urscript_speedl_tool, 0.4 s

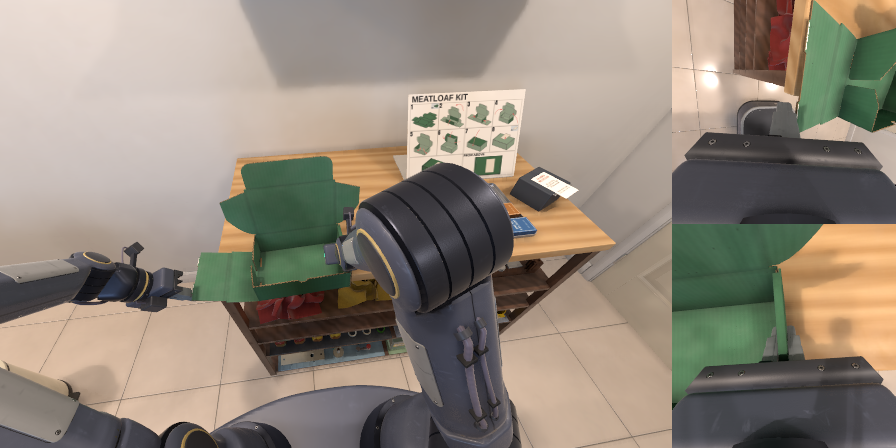R 19 595 445, -10 81 58, 99 0 17, 9. L -350 601 318, 42 86 29, 86 -48 16, 0. Base. Head -8 47. Camera 624, 0 73 68, 100 0 0

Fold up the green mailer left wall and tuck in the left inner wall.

speedl(in_tool([0.001, 0.000, 0.001, 0.00, 0.00, 0.00]), a=5) # right
rq_move(255) # right
speedl(in_tool([0.158, 0.019, 0.042, 0.00, 0.00, 0.00]), a=5) # left
rq_move(255) # left
set_base([0.000, 0.000, 0.000])
set_head([0.00, 0.00])
